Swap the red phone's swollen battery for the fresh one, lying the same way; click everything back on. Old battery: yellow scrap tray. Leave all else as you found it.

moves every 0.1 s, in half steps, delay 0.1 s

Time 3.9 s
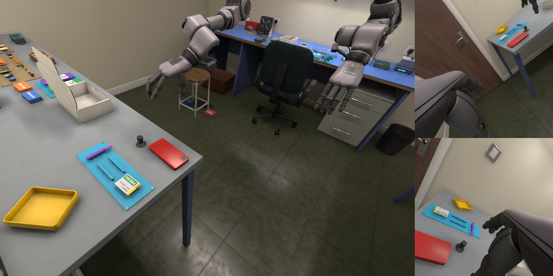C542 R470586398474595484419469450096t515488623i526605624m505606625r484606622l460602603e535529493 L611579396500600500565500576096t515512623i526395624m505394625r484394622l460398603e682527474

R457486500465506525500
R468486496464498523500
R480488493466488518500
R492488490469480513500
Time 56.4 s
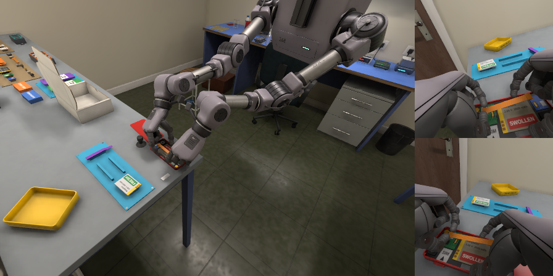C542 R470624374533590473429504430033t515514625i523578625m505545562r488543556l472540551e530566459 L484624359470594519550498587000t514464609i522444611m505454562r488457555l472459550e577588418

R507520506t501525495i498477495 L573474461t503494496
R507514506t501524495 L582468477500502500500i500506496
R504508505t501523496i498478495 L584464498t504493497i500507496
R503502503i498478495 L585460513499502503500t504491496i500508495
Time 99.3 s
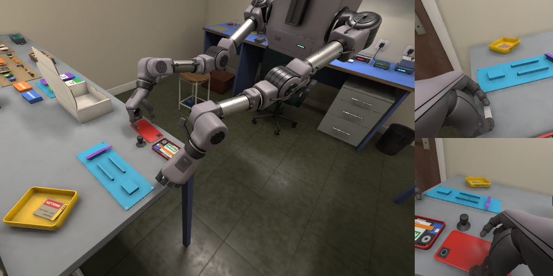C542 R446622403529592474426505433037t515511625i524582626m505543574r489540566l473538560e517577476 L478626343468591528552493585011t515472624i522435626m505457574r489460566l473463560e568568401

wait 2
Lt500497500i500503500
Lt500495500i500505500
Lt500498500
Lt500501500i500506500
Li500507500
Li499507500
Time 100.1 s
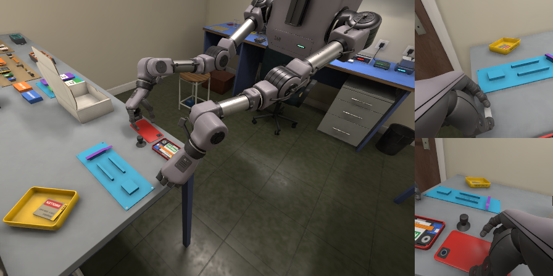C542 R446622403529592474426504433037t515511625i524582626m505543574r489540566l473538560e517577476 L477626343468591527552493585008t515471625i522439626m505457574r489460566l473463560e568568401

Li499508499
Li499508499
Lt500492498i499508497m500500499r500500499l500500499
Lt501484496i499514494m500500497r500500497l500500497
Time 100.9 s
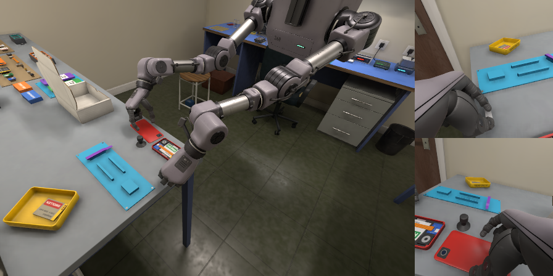C542 R446622403529592474426505433037t515511625i524582626m505543574r489540566l473538560e517577476 L477626343468591528552493585005t515471625i521447626m505457571r489460563l473463557e568568401

Lt502479493m500500497r500500497l500500498
Lm500500497r500500497l500500498
L503496501
L504480505m500500497r500499497l500499498
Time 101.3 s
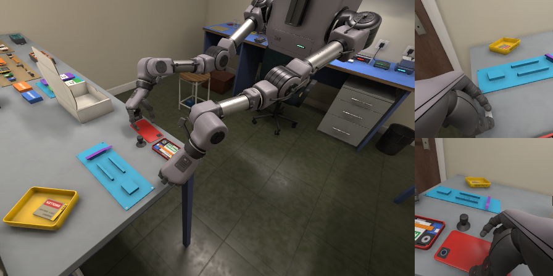C542 R446622403529592474426505433037t515511625i524582626m505543574r489540566l473538560e517577476 L477626343468591528552493585005t515471625i521446626m505456567r489460559l473463554e568568401

L505470522t502482494i498517492m500500497l500499498
L511470547500498500500t502488497i499512496
L520484570500494500500i499511496m500499498r500499499l500499498
L524494581500494500500t502487497i499513495
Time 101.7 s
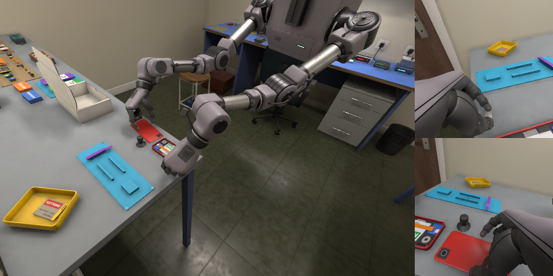C542 R446622403529592474426505433037t515511625i524582626m505543574r489540566l473538560e517577476 L480620349467591527551493586004t514471625i521446626m505456564r488459557l473462552e571577407

L523502573500494500500t502485496i499514494r500498499l500499499
L515506552t503483495i499516493l500499499
L508506531502498499500t503481494i499518491l500499500
Lt503483495i499516493
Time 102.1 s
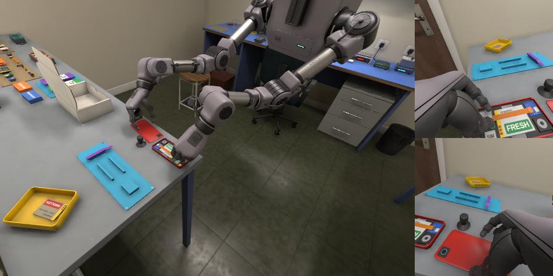C542 R446622403529592474426505433037t515511625i524582626m505543574r489540566l473538560e517577476 L484621363466591526548493587005t514471625i521447626m505455563r488457556l472460551e575588421

Lt502488497i499510496m500499499
Lt502489497
Li499510496
L499504498
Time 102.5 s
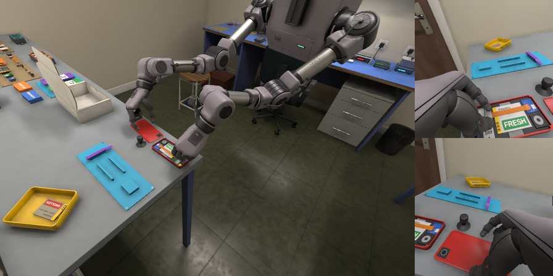C542 R446622403529592474426505433037t515511625i524582626m505543574r489540566l473538560e517577476 L484621363466591526548492588006t514471625i521446626m505455562r488457556l472460551e575589422

L495510493
L494512492
L496512495
L497510499
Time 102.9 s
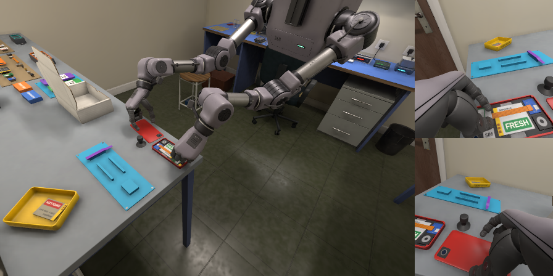C542 R446622403529592474426505433037t515511625i524582626m505543574r489540566l473538560e517577476 L483623362467591526548492588006t514471625i521446626m505454562r488457556l472460551e575589421

L500510500
L501510502
L502514504t502487497i499511496
L504518505t502485496i499513495
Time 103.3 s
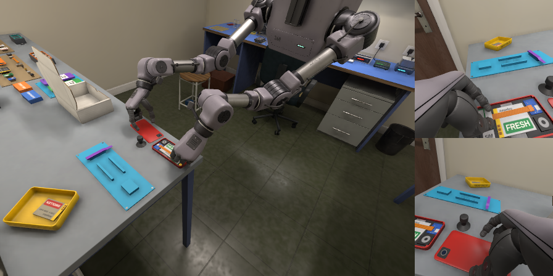C542 R446622403529592474426504433037t515511625i524582626m505543574r489540566l473538560e517577476 L483624362466590526548493588006t514472625i521447626m505454562r488457556l472460551e575589421

L505520507t502483495i499514493
L506524508t502481494i499516492
L506528508t502479494i499518492
L506530510t502478493i498519491
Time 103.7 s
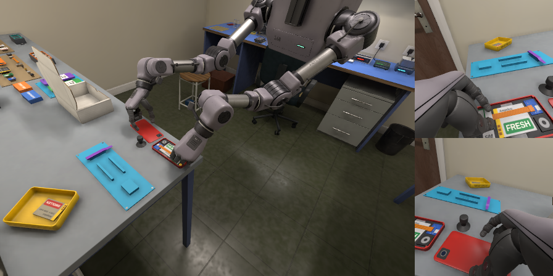C542 R445622402529592474426504433037t515511625i524582626m505543574r489540566l473538560e517577476 L483624362465590526548493588006t515473625i521447625m505454562r488457556l472460551e576589421

hold
hold
L507534512
L509536511
hold
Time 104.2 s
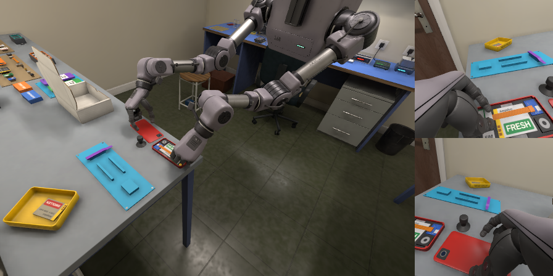C542 R445622402529592474426504433037t515511625i524582626m505543574r489540566l473538560e517577476 L483624362465590525548494588007t515473625i521448625m505454562r488457556l472460551e576589421

hold
L507534512
hold
L507536512
L508538514
L510542513
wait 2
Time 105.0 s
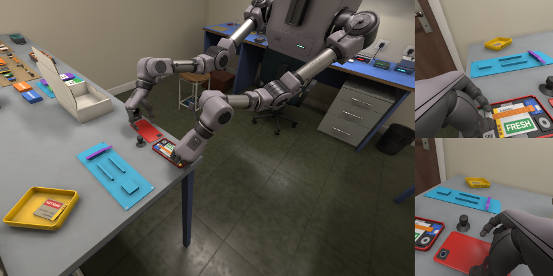C542 R445622402529592474426504433037t515511625i524582626m505543574r489540566l473538560e517577476 L483624362465590526548493588007t515473625i521448625m505454562r488457556l472460551e576590421

L506522508t502479494i499515493m500501501r500500501
L502504504t501487497i500504497m500501505r500502504l500501503
L502498504t500497499i501491500m500501508r500500506l500501504
L501494502t500501500i501487500m500501510r500502508l501503506
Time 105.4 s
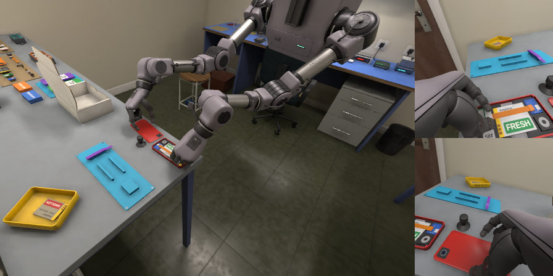C542 R446622403529592474426505433037t515511625i524582626m505543574r489540566l473538560e517577476 L483624362466590527548492588006t515472625i521446625m505456565r488458558l472461552e575589421

L506480500498500501500i501487500m500501508r500502507l501502506
L521466498499500503500i501492500r500502504l500501504
L550460497501500508500t500501500i500498500r500501502
L580464495500498511500
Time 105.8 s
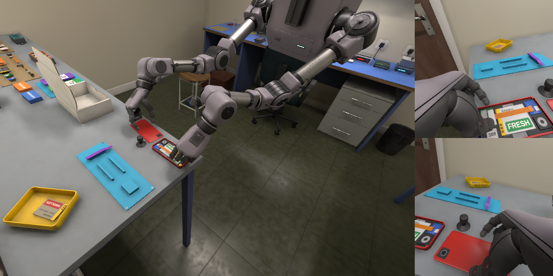C542 R446622403529592474426505433037t515511625i524582626m505543574r489540566l473538560e517577476 L486619362465590526548493588013t515473625i522433625m505457574r489460566l473463559e576590421

L599466494497498508500
L606468495494498500500
L602468495491498495500
L594470496492498490500
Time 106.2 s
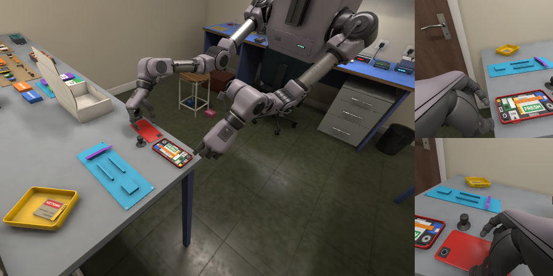C542 R446622403529592474426505433037t515511625i524582626m505543574r489540566l473538560e517577476 L507611360461589522546498589012t515473624i522434625m505457575r489460566l473462559e587600425

L574476496491500489500
L552484496492500490500
L527492498
L509498501
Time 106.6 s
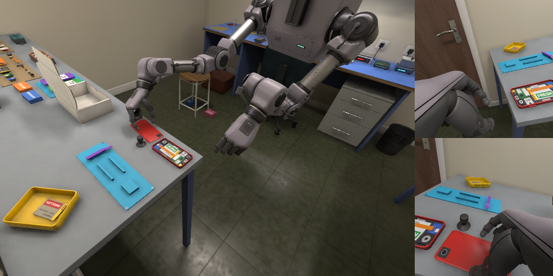C542 R446622403529592474426505433037t515511625i524582626m505543574r489540566l473538560e517577476 L521607359466593516545501589012t515473624i522434625m505457575r489460566l473462559e593604427

hold
hold
R500510500500504500500
R502518499500508500500
R502520499500508500500
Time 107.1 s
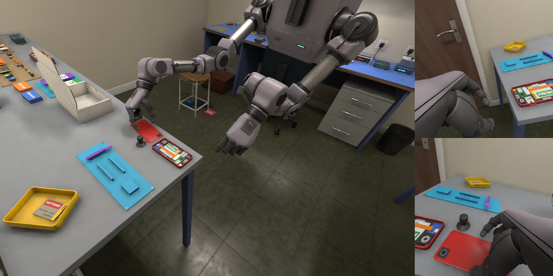C542 R446622403529592474425504434037t515511625i524582626m505543574r489540566l473538560e517577476 L521607359467593516546501589012t515473624i522434625m505457575r489460566l473462559e593605427

R502518499500506500500
hold
R498504501
Rt500499499
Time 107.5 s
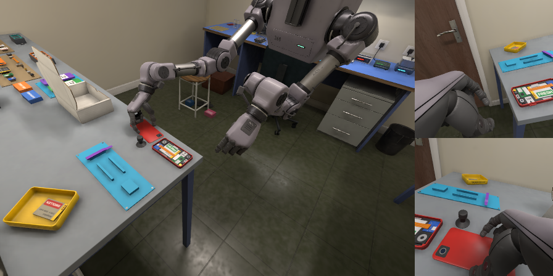C542 R446626402528592473423505437037t515511625i524582626m505543574r489540566l473538560e519579476 L521607359467593516546501589012t515473624i522434625m505457575r489460566l473462559e593605427

hold
Rt500502499i500498500
Rt500505500i499495500
hold
Rt500505500i499495500
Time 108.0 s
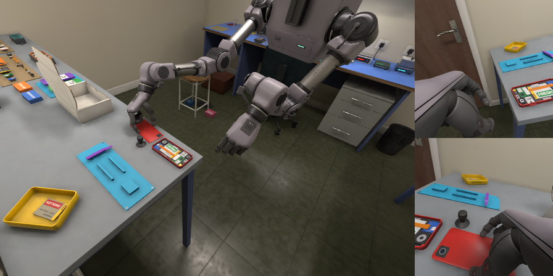C542 R446626402528592473423504437036t515512624i524581626m505543574r489540566l473538560e518579476 L521607359467593516546501589012t515473624i522434625m505457575r489460566l473462559e593605427

Ri499495500
Rt500503500i500499500
Rt500502500i500496500
Rt500506500i499492499m500500498r500500498l500500498
Rt501511499i499488498m500500497r500500497
Rm500500497l500500497
Rm500500497r500500497
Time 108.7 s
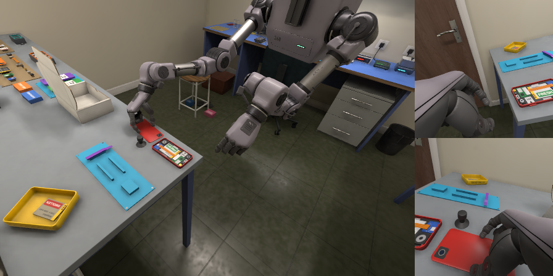C542 R446626402528592473423504437032t515514624i523579626m505543572r489540564l473538558e518579476 L521607359467593516546501589012t515473624i522434625m505457575r489460566l473462559e593605427

Rm500500497r500500497l500500498
R503500501m500500497l500500498
R503486501m500500497r500500497l500500498
R502468499
R508446488m500500497r500501497l500501498
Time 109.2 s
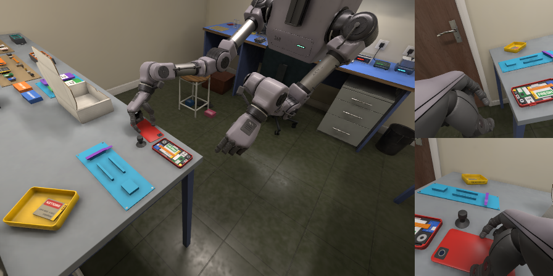C542 R446625403528592473423505437032t514514624i523578626m505544568r489540560l473538555e519579476 L521607360467593516546501589012t515473624i522434625m505457575r489460566l473462559e593605427

R518438475500496500500
R539458454500492500500m500500497r500501498l500501498
R557482433500488500500
R564500429499488498500
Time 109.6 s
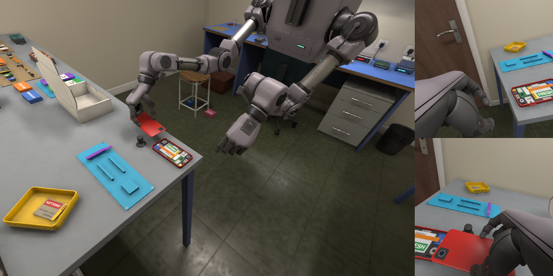C542 R450614398528592473424504435032t514514624i523578626m505544565r488541557l473539553e521577473 L521607360467593516546501589012t515473624i522434625m505457575r489460566l473462559e593605427

R557502433500490500500m500501499r500501499l500501499
R542502450500492500500
R528502467500494500500
R515500483
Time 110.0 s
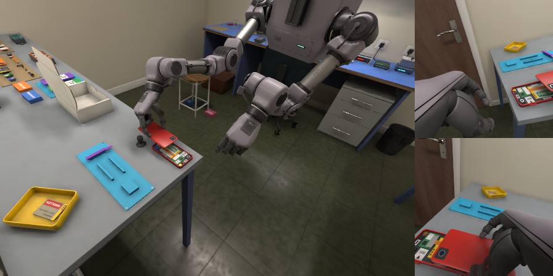C542 R462614384530592476429505429033t514514624i523578626m505544563r488542556l472539552e526573465 L521607359467593516546501589012t515473624i522434625m505457575r489460566l473462559e593605427

hold
hold
hold
hold
R511502491
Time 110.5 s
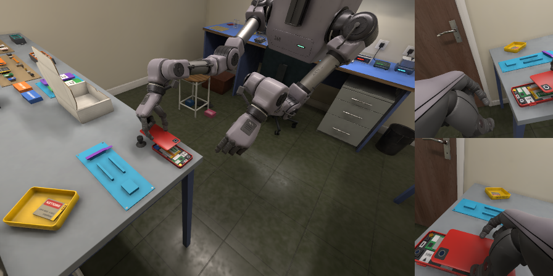C542 R464614382531592476430505428033t514514624i523578626m505545563r488542556l472540551e526572464 L521607360467593516546501589012t515473624i522434625m505457575r489460566l473462559e593605427

R523504482
R534506473497498499500
R537508470
R539510469
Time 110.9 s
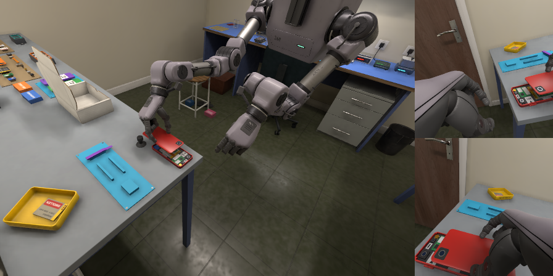C542 R468615378531592476431504428033t514514624i523578626m505545563r488542556l472540551e529572463 L521607359467593516546501589012t515473624i522434625m505457575r489460566l473462559e593605427

R538514471499500498500
R527524480
R513532490
R503528497
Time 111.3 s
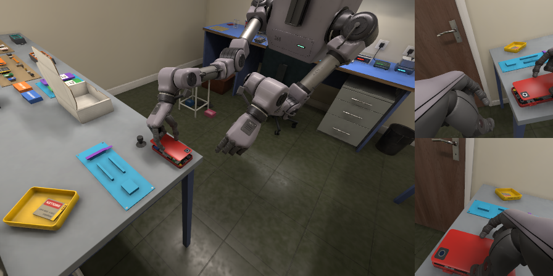C542 R475618373532591475431505428033t514514624i523578626m505545563r488542556l472540551e533572460 L521607359467593516546501589012t515473624i522434625m505457575r489460566l473462559e593605427

R500520500
hold
R500504500
hold
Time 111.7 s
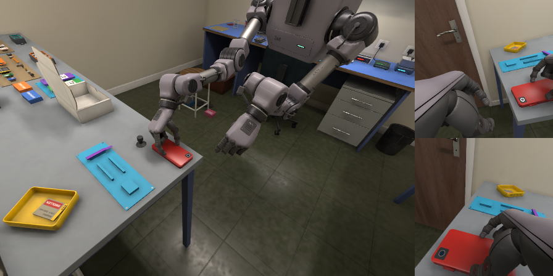C542 R476623372532591475431505428033t514514624i523578626m505545563r488542556l472540551e533572460 L521607359467593516546501589012t515473624i522434625m505457575r489460566l473462559e593605427

hold
Rt501511499r500501500l500501499
Rt501508499i499492499m500500502r500500502l500500501
Rt501501500i500499500m500499507r500498506l500499504
Rt500497500i500504500m500499509r500498507l501498508
Rt500496500m500500506
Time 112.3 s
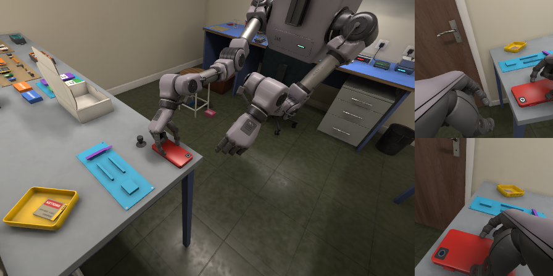C542 R476623372532591475431505428032t515514624i523578626m505544567r488541560l473539554e533572460 L521607359467593516546501589012t515473624i522434625m505457575r489460566l473462559e593605427

Rt500496500i500505500m500500505r500499505
Rt500497500i500502500
Rt500498500
hold
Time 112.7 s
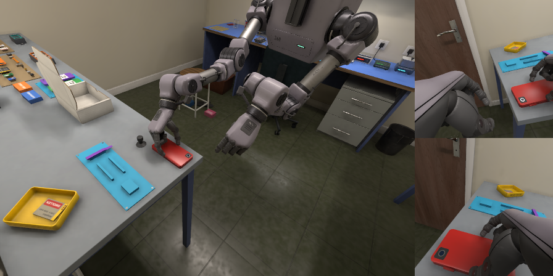C542 R476623372532591475431505428038t515510624i524583626m505543574r489540566l473538559e533572460 L521607359467593516546501589012t515473624i522434625m505457575r489460566l473462559e593605427

hold
R500498500
R497488497498502501500t501499500
R493480492494504502500
R483482485492506506500t500501500
R478490479488508507500
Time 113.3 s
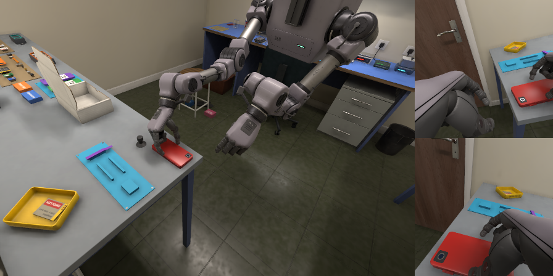C542 R475621371531591473430503429039t515509624i524583626m505543574r489540566l473538559e533572460 L521607359467593516546501589012t515473624i522434625m505457575r489460566l473462559e593605427

R476496479488508507500
R480498482488506507500
R489500489
R496500495
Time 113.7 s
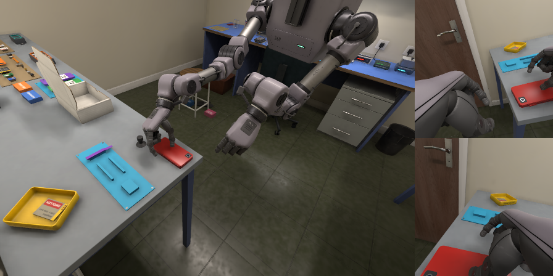C542 R470619367525590464427494432038t515510624i524583626m505543574r489540566l473538559e531569460 L521607359467593516546501589012t515473624i522434625m505457575r489460566l473462559e593605427

R499500498500502500500
hold
hold
R500508500
